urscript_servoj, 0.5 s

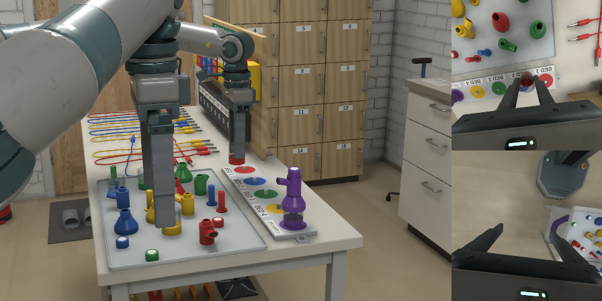R joints 106 66 -82 125 -71 105 -118, 445 -348 251, 0 0 -100, 0 100 0, 128. L joints 97 37 -103 78 -82 82 -140, 709 283 88, -1 -1 -100, 0 100 -1, 40. Torso joints 637. Base. Camera 379 -1045 540, 21 93 -31, 97 -23 -1
servoj([1.8579, 1.1546, -1.4237, 2.1864, -1.2326, 1.8307, -2.0559]) # right
rq_move(0) # right
servoj([1.6942, 0.6519, -1.8001, 1.3616, -1.4321, 1.4380, -2.4510]) # left
rq_move(175) # left
set_torso([0.637])
set_base([0.000, 0.000, 0.0000])

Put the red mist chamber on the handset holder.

servoj([1.8587, 1.1546, -1.4234, 2.1864, -1.2314, 1.8317, -2.0555]) # right
servoj([1.6598, 0.6448, -1.8171, 1.1421, -1.4231, 1.4217, -2.6610]) # left
rq_move(195) # left
set_base([0.000, 0.000, -0.0002])
